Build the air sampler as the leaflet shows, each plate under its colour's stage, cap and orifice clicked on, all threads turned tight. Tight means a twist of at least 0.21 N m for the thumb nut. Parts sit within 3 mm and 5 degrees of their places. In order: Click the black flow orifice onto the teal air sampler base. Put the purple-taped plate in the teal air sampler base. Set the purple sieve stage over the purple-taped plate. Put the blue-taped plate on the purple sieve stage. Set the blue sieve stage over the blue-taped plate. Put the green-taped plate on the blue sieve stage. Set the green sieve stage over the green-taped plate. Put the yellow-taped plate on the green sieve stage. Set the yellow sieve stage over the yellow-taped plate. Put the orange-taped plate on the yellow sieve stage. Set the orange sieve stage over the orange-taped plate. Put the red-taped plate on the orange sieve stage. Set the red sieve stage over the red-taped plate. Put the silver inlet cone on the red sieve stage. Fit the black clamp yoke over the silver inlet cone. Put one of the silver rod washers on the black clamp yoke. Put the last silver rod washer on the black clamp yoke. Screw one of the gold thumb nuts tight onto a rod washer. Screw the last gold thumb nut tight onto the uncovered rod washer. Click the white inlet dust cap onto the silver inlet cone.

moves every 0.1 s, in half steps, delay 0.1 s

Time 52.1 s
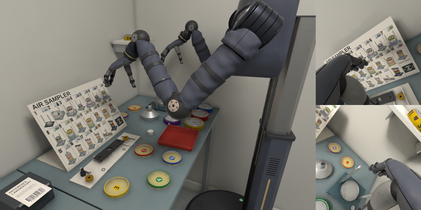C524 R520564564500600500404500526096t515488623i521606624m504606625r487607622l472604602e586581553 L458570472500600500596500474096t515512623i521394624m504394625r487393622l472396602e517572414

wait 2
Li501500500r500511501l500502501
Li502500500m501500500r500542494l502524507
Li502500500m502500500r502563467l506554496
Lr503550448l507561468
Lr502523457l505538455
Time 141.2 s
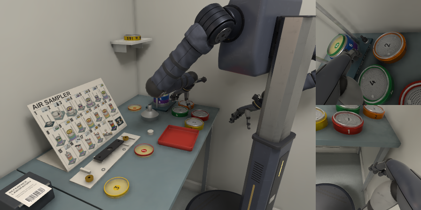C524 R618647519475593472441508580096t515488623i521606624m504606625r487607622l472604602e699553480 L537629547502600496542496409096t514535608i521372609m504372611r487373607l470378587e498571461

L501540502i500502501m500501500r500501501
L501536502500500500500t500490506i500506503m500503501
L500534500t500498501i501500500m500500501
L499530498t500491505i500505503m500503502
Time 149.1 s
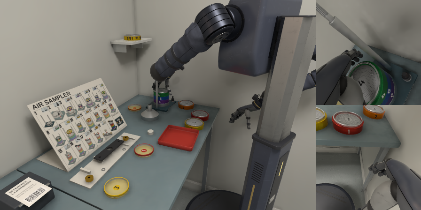C524 R618647519475593472441508580096t515488623i521606624m504606625r487607622l472604602e699553480 L508619582502600497557496418096t513531612i521372609m504375613r487375609l471382591e501559485

L499450498i500504504
L499424498i500503502e474474503
L497406497e470466504
L488402482e461468490
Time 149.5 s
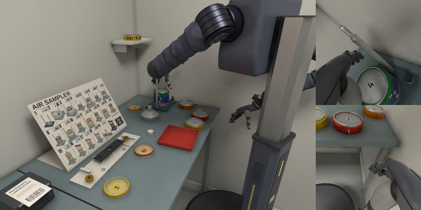C524 R618647519475593472441508580096t515488623i521606624m504606625r487607622l472604602e699553480 L507604582502600497557496418096t515531612i521376612m504376613r487375609l471380589e496554485

L475414459500504500500
L459444433500506500500
L448474413500508500500
L445496403499508498500
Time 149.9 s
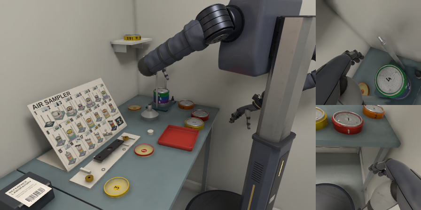C524 R618647519475593472441508580096t515488623i521606624m504606625r487607622l472604602e699553480 L499591568501600497554497416096t515531612i521376612m504376613r487375609l471380589e485551473

L447502402499506498500e451492398
L451512404500508500500
L454518404500510500500
L455522403500508500500
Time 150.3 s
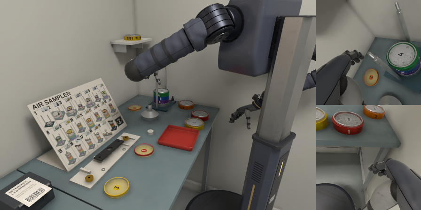C524 R618647519475593472441508580096t515488623i521606624m504606625r487607622l472604602e699553480 L488593547501600498548497412096t515531612i521376612m504376613r487375609l471380589e476550449

L457522401500508500500
L458524400500508500500
L461524400500508500500
L464524398499508498500e494448397
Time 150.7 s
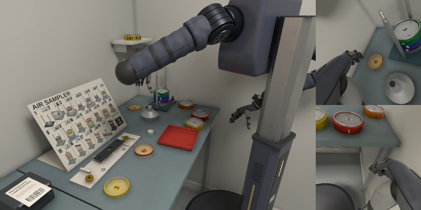C524 R618647519475593472441508580096t515488623i521606624m504606625r487607622l472604602e699553480 L479598526500600498543498410096t515531612i521376612m504376613r487375609l471380589e473544425

L467522398499508498500
L467524398500508500500
L467524398500508500500
L469524397500508500500
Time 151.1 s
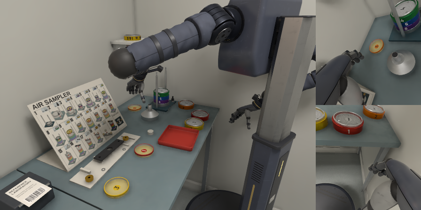C524 R618647519475593472441508580096t515488623i521606624m504606625r487607622l472604602e699553480 L471603504500600498537498407096t515531612i521376612m504376613r487375609l471380589e474530405

L471522397500508500500
L477524395500508500500
L480524395500508500500
L482524394502508499500
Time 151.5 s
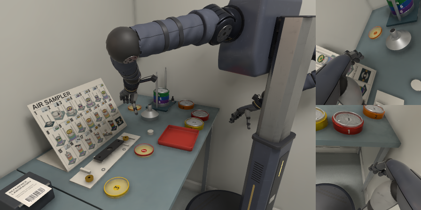C524 R618647519475593472441508580096t515488623i521606624m504606625r487607622l472604602e699553480 L466608481500600498531498405096t515531612i521376612m504376613r487375609l471380589e477515392

L482524394502508499500
L485522399500508500500
L486520406500506500500
L489522404500506500500
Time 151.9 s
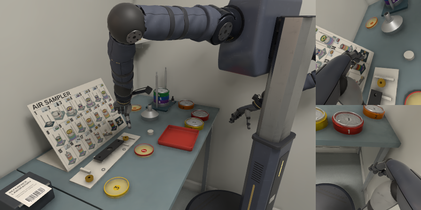C524 R618647519475593472441508580096t515488623i521606624m504606625r487607622l472604602e699553480 L462613459500600499526499403096t515531612i521376612m504376613r487375609l471380589e481503388

L493524398500508500500e499462506
L497524394500508500500e496470511
L500522395500508500500e498482507
L502522393500508500500
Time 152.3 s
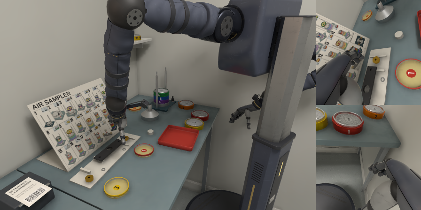C524 R618647519475593472441508580096t515488623i521606624m504606625r487607622l472604602e699553480 L461618436500600500520500402096t515531612i521376612m504376613r487375609l471380589e480496389

L503522392499508498500
L503524392499508498500
L505524394500508500500
L504524397500508500500
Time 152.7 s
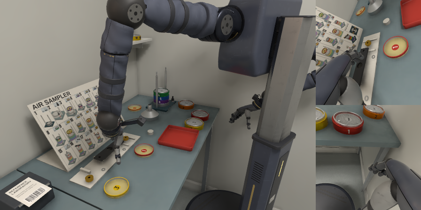C524 R618647519475593472441508580096t515488623i521606624m504606625r487607622l472604602e699553480 L461623413500600500514500401096t515531612i521376612m504376613r487375609l471380589e480499389

L504522399500508500500
L502518416500506500500
L501512438500504500500
L501506466
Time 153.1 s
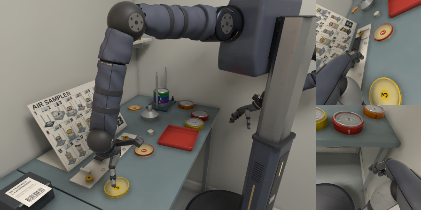C524 R618647519475593472441508580096t515488623i521606624m504606625r487607622l472604602e699553480 L461626394500600501509501400096t515531612i521376612m504376613r487375609l471380589e480506388

L501502489
hold
hold
hold
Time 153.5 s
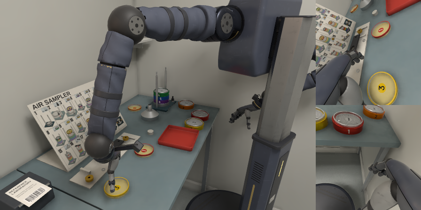C524 R618647519475593472441508580096t515488623i521606624m504606625r487607622l472604602e699553480 L461627393500600500509500400096t515531612i521376612m504376613r487375609l471380589e480506388

Lt500497503i501503504m500501502r500504502
Lt502492506i502509508m501506505r500530508l501512510
Lt503486509i502515510m502513509r501570492l504547516
Lt500485508i502515508m502515509r502575464l507574494
Lt499489506i501510505m501512507r503549454l506564462
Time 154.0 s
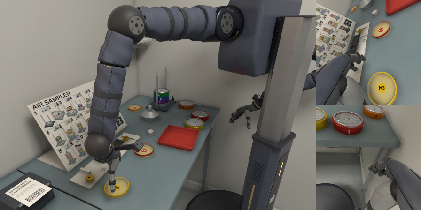C524 R618647519475593472441508580096t515488623i521606624m504606625r487607622l472604602e699553480 L461627393500600500509500400096t517521619i523387621m505385620r487430611l474413607e480506388

Lr501516466l504532457
Lr501502489l501506474
Lr500500498l501500494
L500506500t500499500i500502500m500502500r501500498l501500498
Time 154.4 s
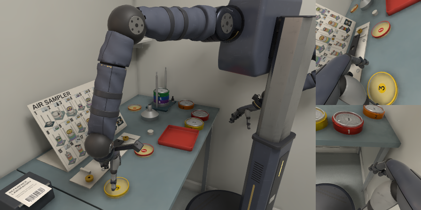C524 R618647519475593472441508580096t515488623i521606624m504606625r487607622l472604602e699553480 L461627393500600500509500400096t515512623i524394624m506394625r490460570l478461562e480506388

L502524499r500500498l501500498
L502540499499502498500r500500498l500500498
L502544499i500499500r500500498
L500540500l500500499
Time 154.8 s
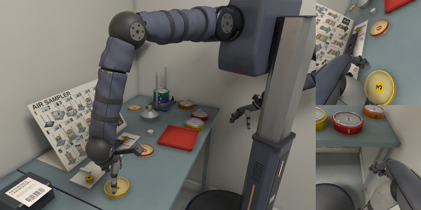C524 R618647519475593472441508580096t515488623i521606624m504606625r487607622l472604602e699553480 L461633393501600500508500400096t515511623i524396624m506395625r490460568l479461561e481513387

L500534500
L500526500
L501514502
L501504502
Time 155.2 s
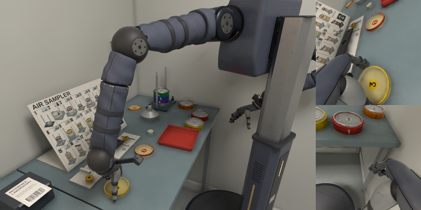C524 R618647519475593472441508580096t515488623i521606624m504606625r487607622l472604602e699553480 L462639393501600500508500400096t515511623i524395625m506395625r490460566l479461560e482519387

hold
Lt500490501i500508501m501505500
hold
Lt500491501i500506500m500505500
Lt500493500i500504500m500505500
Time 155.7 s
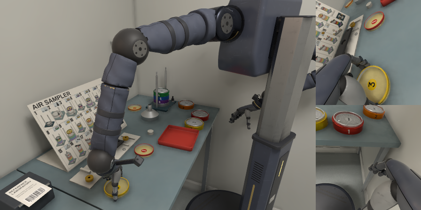C524 R618647519475593472441508580096t515488623i521606624m504606625r487607622l472604602e699553480 L462640393500600500508500400086t515503624i524403626m507400625r490460566l479461560e482519387

Lt500498500i500499500m500505500
Lm500505500
Lt500494501i500504501m500502500r500500499
Lt500487501i500507501m500504500r500500497l500499498
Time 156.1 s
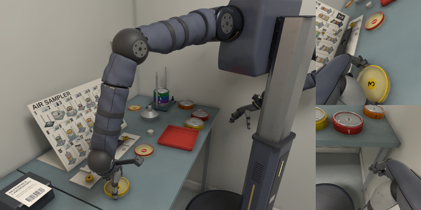C524 R618647519475593472441508580096t515488623i521606624m504606625r487607622l472604602e699553480 L462640393500600500508500400084t516502624i524402625m506403625r490460566l479461560e482519387

Lt500482501i499509501m500506500l501500497
Lr500500497l501500497
L500500500r500500497l501500497
Lr500500497
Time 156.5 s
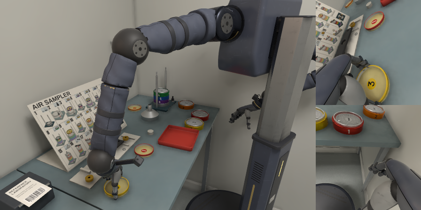C524 R618647519475593472441508580096t515488623i521606624m504606625r487607622l472604602e699553480 L462640393500600500508500400081t515500624i524403625m506403625r490460563l479461557e482519387

Lr500500497l500500498
Lr500500497l500500498
hold
L500492500r500499497l500499498
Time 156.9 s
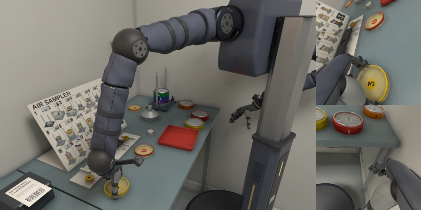C524 R618647519475593472441508580096t515488623i521606624m504606625r487607622l472604602e699553480 L461640393500600500508500400081t515500624i524403625m506403625r490460559l479461553e482519387

L500472503
L500450513
L499434537500498500500r499499499l500499499
L497430564500494500500
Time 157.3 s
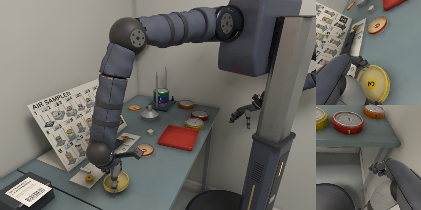C524 R618647519475593472441508580096t515488623i521606624m504606625r487607622l472604602e699553480 L461630396500600500509500400081t515500624i524403625m506403625r490459557l479460552e480509388

L498442587500492500500
L496456601500490500500r500498499l500499499
L496462603500488500500
L496462603502488499500
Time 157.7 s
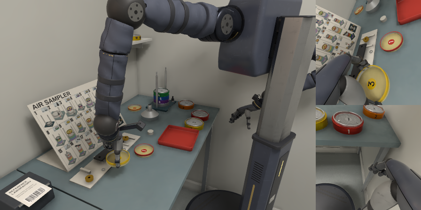C524 R618647519475593472441508580096t515488623i521606624m504606625r487607622l472604602e699553480 L461620417500600499516499401081t515500624i524403625m506403625r490457556l478458551e480495389

L496462603502490499500
L497462602501490502500
L497462602501490502500
L497462602500490500500
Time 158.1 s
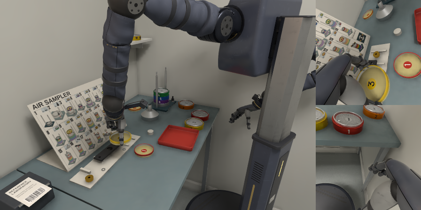C524 R618647519475593472441508580096t515488623i521606624m504606625r487607622l472604602e699553480 L460611439500600499524499403081t515500624i524403625m506403625r490457556l478458551e482491389

L500462600500490500500
L505462599502490499500
L510462599502490499500
L512462601501490502500
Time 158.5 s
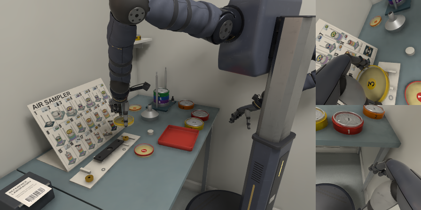C524 R618647519475593472441508580096t515488623i521606624m504606625r487607622l472604602e699553480 L462603461501600499531499405081t515500624i524403625m506403625r490457556l478458551e483497386

L512460601501488502500
L512460601500488500500
L513460602500490500500
L516462603501490502500
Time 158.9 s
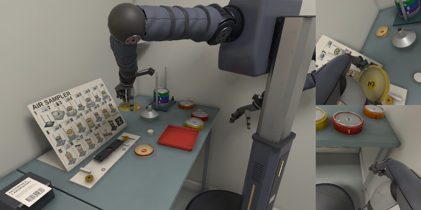C524 R618647519475593472441508580096t515488623i521606624m504606625r487607622l472604602e699553480 L465595483501600500539499408081t515500624i524403625m506403625r490457556l478458551e479509390

L520462599501490502500
L525460598500490500500
L528460598500490500500
L529462600500488500500
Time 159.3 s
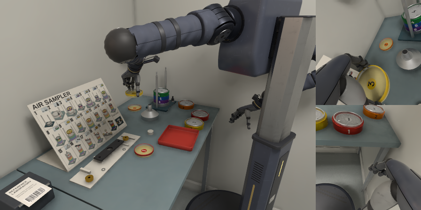C524 R618647519475593472441508580096t515488623i521606624m504606625r487607622l472604602e699553480 L470586504500600500546500411081t515500624i524403625m506403625r490457556l478458551e473524403

L528462598498488501500
L529462597498490501500e480546609
L532462597500490500500
L534462596501488502500
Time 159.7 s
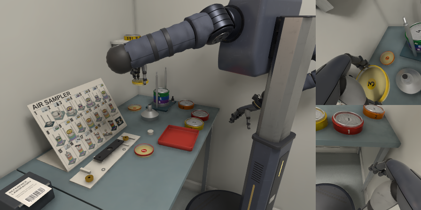C524 R618647519475593472441508580096t515488623i521606624m504606625r487607622l472604602e699553480 L477578526501600500553499415081t515500624i524403625m506403625r490457556l478458551e468535427

L536462596501488502500
L539464597500490500500
L542470597500492500500
L545478595500490500500
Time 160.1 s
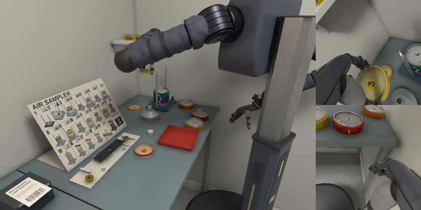C524 R618647519475593472441508580096t515488623i521606624m504606625r487607622l472604602e699553480 L485570547500600500560499420081t515500624i524403625m506403625r490457556l478458551e471539453

L548486595500490500500e533496615
L549494596501490502500e539492610
L551506595501488502500
L553520591501488502500
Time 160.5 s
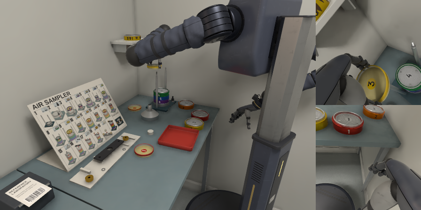C524 R618647519475593472441508580096t515488623i521606624m504606625r487607622l472604602e699553480 L496569568500600499566499425081t515500624i524403625m506403625r490457556l478458551e480539477

L547544578501492502500
L538570560500494500500e547518549
L519592533502496499500e529522520
L503604510e519534498
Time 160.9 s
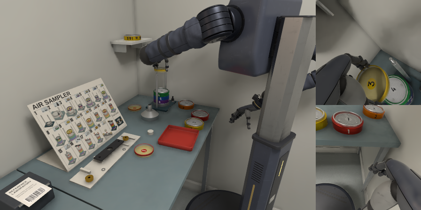C524 R618647519475593472441508580096t515488623i521606624m504606625r487607622l472604602e699553480 L504583581500600499570499429081t515500624i524403625m506403625r490457556l478458551e490542489

L499608498e518542488
L499600496e520540489
L500578497e515530493
L500552500
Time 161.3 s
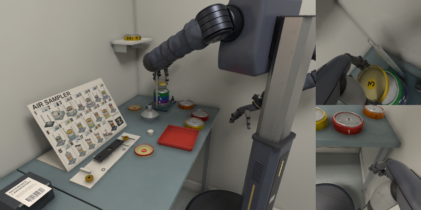C524 R618647519475593472441508580096t515488623i521606624m504606625r487607622l472604602e699553480 L504603581500600500570499429081t515500624i524403625m506403625r490457556l478458551e494550487

L500524500
hold
hold
hold
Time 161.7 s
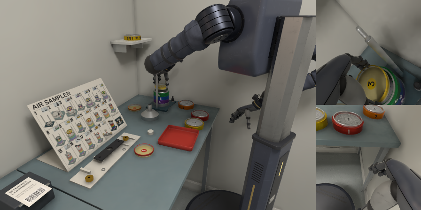C524 R618647519475593472441508580096t515488623i521606624m504606625r487607622l472604602e699553480 L504607581500600500570500429081t515500624i524403625m506403625r490457556l478458551e495551487

L500502500
L500510500t501487501i500507501
L501518502500500497500t501488501
L500516500t501489501i500506501m500505501
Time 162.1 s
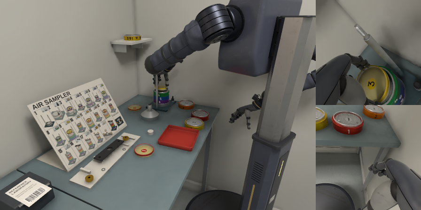C524 R618647519475593472441508580096t515488623i521606624m504606625r487607622l472604602e699553480 L504609581501600500570499429082t515500624i524404626m506403625r490457556l478458551e495552486

L500512500
L500512500t500490500i499505500
L500512500t500492500i499504500m500503500
Lt500497500i500501500m500501500
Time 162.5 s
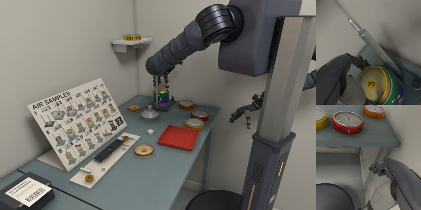C524 R618647519475593472441508580096t515488623i521606624m504606625r487607622l472604602e699553480 L504612581502600500570499429082t516500624i524403625m506403626r490457556l478458551e496553486

L498502501t500501501i500499501m500499500
Lt500502501i500498501m500498500
Lt500503500i500497500m500497500
L500498500t500504500i500496500m500496500
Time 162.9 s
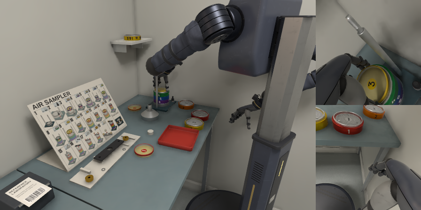C524 R618647519475593472441508580096t515488623i521606624m504606625r487607622l472604602e699553480 L504612581502600500570499429087t515503625i524401626m506400626r490457556l478458551e496553486

Lt500509499i500494499m500493500r500502504l500502504
Lt500508499r500501504l500501503
Lr500502507l501502506
L500496500l501500503
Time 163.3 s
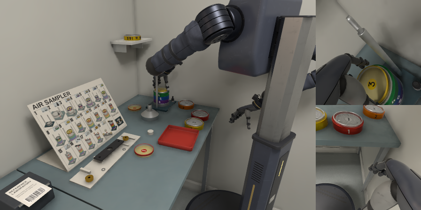C524 R618647519475593472441508580096t515488623i521606624m504606625r487607622l472604602e699553480 L504612581502600500570499429096t515511623i524396625m506394626r490459560l478460554e496553486

L500476500r500500503l500500503
L500450500r500500502l500500502
L499422498r500500502
L500402497i500498499e475460507
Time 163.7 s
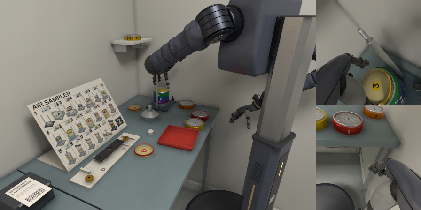C524 R618647519475593472441508580096t515488623i521606624m504606625r487607622l472604602e699553480 L504602581501600500570499429096t515512623i524396625m506394626r490459565l478460558e494550487

L508394488r500500502l500500501e473456504
L517400473497502500500r500500501e473464496
L536428448497506500500i500497499e474484480
L550462424499508498500l501501501e472500466
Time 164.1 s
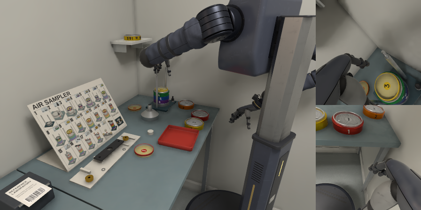C524 R618647519475593472441508580096t515488623i521606624m504606625r487607622l472604602e699553480 L508581575501600500569499427096t515512623i524397625m506394626r490459566l478460559e488543485

L556506414499508498500
L555540415497506500500
L553558419497508500500
L553562422497510500500
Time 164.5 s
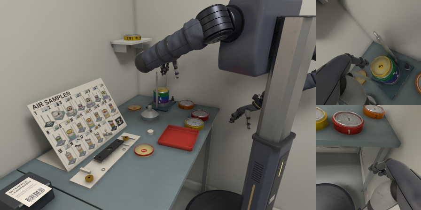C524 R618647519475593472441508580096t515488623i521606624m504606625r487607622l472604602e699553480 L520587557501600499565498424096t515512623i524395625m506394626r490460566l479461560e485549475

L553564422499508498500e501536453
L553564422499508498500e502534455
L551562423499508498500e506534457
L551562423497508500500e509534457
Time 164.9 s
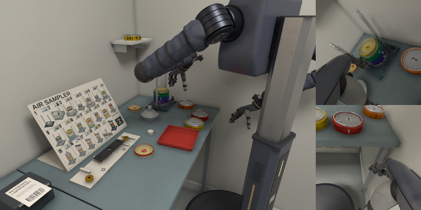C524 R618647519475593472441508580096t515488623i521606624m504606625r487607622l472604602e699553480 L531601540502600498560498420096t515512623i524395625m506394626r490460566l479461560e485557465

L551562423497508500500e512534457
L550562422497508500500e513534456
L551562423499508498500e516532456
L551562423499506498500e519532457
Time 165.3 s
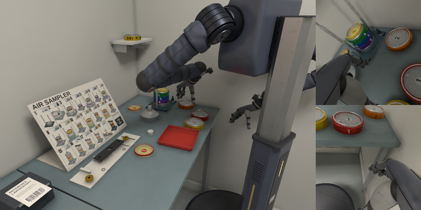C524 R618647519475593472441508580096t515488623i521606624m504606625r487607622l472604602e699553480 L542614523502600497555496416096t515512623i524395625m506394626r490460566l479461560e488564456

L550560424499506498500e520530458
L546556430499508498500e520526464
L536544446
L526530462498504501500
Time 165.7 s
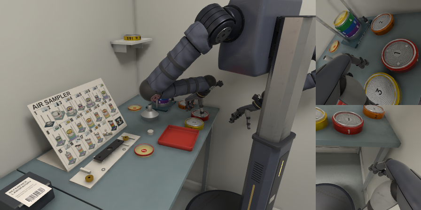C524 R618647519475593472441508580096t515488623i521606624m504606625r487607622l472604602e699553480 L551626508503600496551496414096t515512623i524395625m506394626r490460566l479461560e492570448

L512516480
hold
hold
L500500500
hold
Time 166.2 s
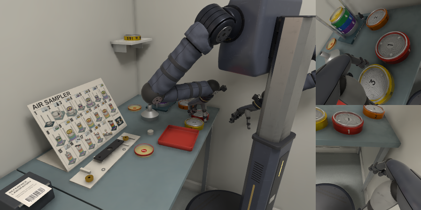C524 R618647519475593472441508580096t515488623i521606624m504606625r487607622l472604602e699553480 L553628505502600496550495413096t515512623i524395625m506394626r490460566l479461560e494571446

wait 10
Lt500502500i500497499
Lt500508497i499490495m500495497r499499505l500500502
Lt499515492i498481489m499486492r498489532l500500516
Lt499519486i498480486m498480486r496453548l496477541
